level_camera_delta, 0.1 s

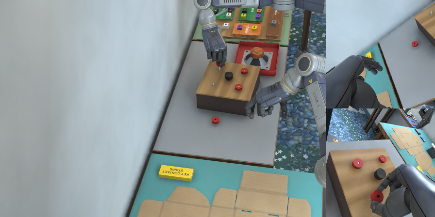R 98 1170 1516, 0 100 -1, 32 -1 -95, 11, tips 17 28 124, 16 64 125, 7 45 63, -10 43 56, -22 42 51. L 219 1097 1137, 0 100 0, 99 0 -17, 84, tips 15 3 125, 24 -96 125, 7 -96 125, -10 -40 66, -21 -39 59. Base. Camera 1288, -7 67 74, 100 10 0

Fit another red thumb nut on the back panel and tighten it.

R500505500500500500489t500511498i502489497m500500500r500500499l501499500 L500500500500500500501t500500500i500500500m500500500r500500500l500500500 B500500500
